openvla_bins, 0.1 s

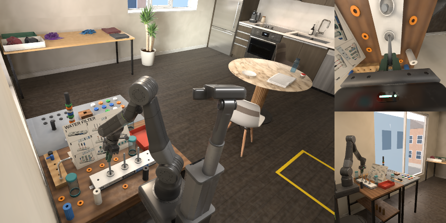R -348 280 1263, -28 87 40, 61 48 -63, 11. Base. Camera 1141, 8 -83 -56

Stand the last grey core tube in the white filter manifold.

128 129 129 128 128 128 0 128 128 128
